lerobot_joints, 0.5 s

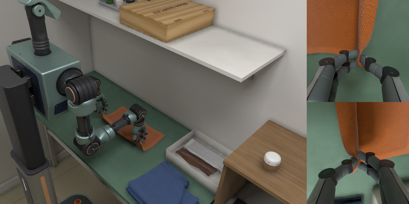R joints -2 -7 101 -3 -91 -1, 441 -183 77, 15 7 -99, 99 0 15, 0, tips 0 -8 146, 12 5 148, -12 6 146. L joints -2 -8 101 -4 -90 -1, 443 178 76, 15 -7 -99, -99 0 -15, 0, tips 0 11 146, 12 -7 146, -12 -5 147. Torso joints 838. Base. Camera -430 -1092 1243, 60 56 -58, 70 -71 4
{"right_j1.pos": -1.9, "right_j2.pos": -7.4, "right_j3.pos": 100.9, "right_j4.pos": -3.1, "right_j5.pos": -90.5, "right_j6.pos": -1.4, "right_grip.pos": 0, "right_thumb_x.pos": 0.0, "right_thumb_y.pos": -7.5, "right_thumb_z.pos": 145.9, "right_index_x.pos": 11.5, "right_index_y.pos": 5.4, "right_index_z.pos": 147.6, "right_middle_x.pos": -11.5, "right_middle_y.pos": 6.3, "right_middle_z.pos": 145.8, "left_j1.pos": -1.9, "left_j2.pos": -8.4, "left_j3.pos": 100.6, "left_j4.pos": -4.1, "left_j5.pos": -90.0, "left_j6.pos": -1.4, "left_grip.pos": 0, "left_thumb_x.pos": 0.0, "left_thumb_y.pos": 10.8, "left_thumb_z.pos": 146.1, "left_index_x.pos": 11.5, "left_index_y.pos": -6.8, "left_index_z.pos": 146.2, "left_middle_x.pos": -11.5, "left_middle_y.pos": -5.1, "left_middle_z.pos": 146.9, "t1.pos": 838.4, "forward.pos": 0.0, "left.pos": 0.0, "turn_left.pos": 0.0}

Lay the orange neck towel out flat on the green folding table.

{"right_j1.pos": -7.4, "right_j2.pos": -7.2, "right_j3.pos": 100.9, "right_j4.pos": -2.4, "right_j5.pos": -85.6, "right_j6.pos": -1.7, "right_grip.pos": 0, "right_thumb_x.pos": 0.0, "right_thumb_y.pos": 13.2, "right_thumb_z.pos": 134.6, "right_index_x.pos": 11.5, "right_index_y.pos": -12.3, "right_index_z.pos": 138.7, "right_middle_x.pos": -11.5, "right_middle_y.pos": -6.9, "right_middle_z.pos": 139.6, "left_j1.pos": -7.4, "left_j2.pos": -7.9, "left_j3.pos": 100.9, "left_j4.pos": -2.8, "left_j5.pos": -85.1, "left_j6.pos": -1.7, "left_grip.pos": 0, "left_thumb_x.pos": 0.0, "left_thumb_y.pos": -10.9, "left_thumb_z.pos": 134.9, "left_index_x.pos": 11.5, "left_index_y.pos": 8.1, "left_index_z.pos": 139.1, "left_middle_x.pos": -11.5, "left_middle_y.pos": 10.8, "left_middle_z.pos": 139.1, "t1.pos": 838.4, "forward.pos": 0.0, "left.pos": 0.0, "turn_left.pos": 0.0}
